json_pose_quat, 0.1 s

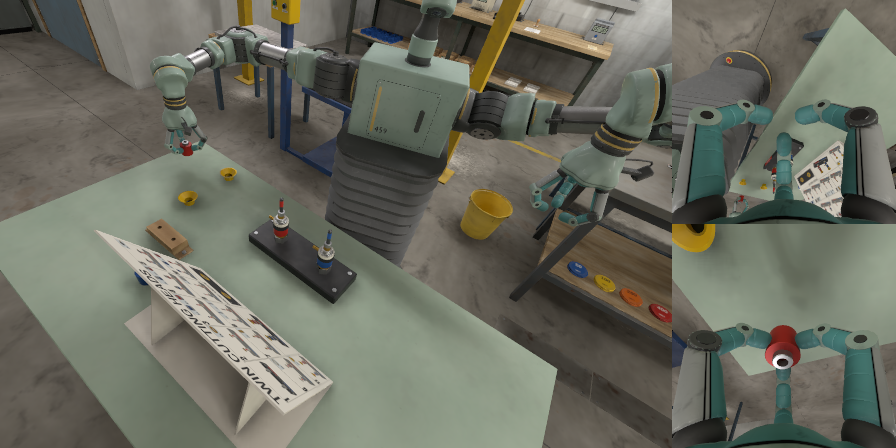R 194 -635 65, 0 0 -100, 37 -93 0, 30, tips 0 -23 132, 19 11 132, -20 11 132. L 344 347 315, 0 0 -100, 76 65 0, 29, tips 0 22 133, 19 -11 132, -20 -11 132. Base. Camera 924 16 685, -70 -11 -71, -29 95 13
{"right": {"position": [0.194, -0.635, 0.065], "rotation": [0.002, 0.982, 0.187, 0.000], "gripper": 0.030, "thumb": [0.000, -0.023, 0.132], "index": [0.019, 0.011, 0.132], "middle": [-0.020, 0.011, 0.132]}, "left": {"position": [0.344, 0.347, 0.315], "rotation": [0.000, 0.419, 0.908, -0.002], "gripper": 0.029, "thumb": [0.000, 0.022, 0.133], "index": [0.019, -0.011, 0.132], "middle": [-0.020, -0.011, 0.132]}, "base": [0.000, 0.000, 0.000]}

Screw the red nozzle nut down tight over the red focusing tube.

{"right": {"position": [0.220, -0.582, 0.085], "rotation": [0.002, 0.979, 0.203, -0.001], "gripper": 0.015, "thumb": [0.000, -0.009, 0.122], "index": [-0.002, -0.001, 0.116], "middle": [0.001, 0.000, 0.117]}, "left": {"position": [0.344, 0.348, 0.315]}}
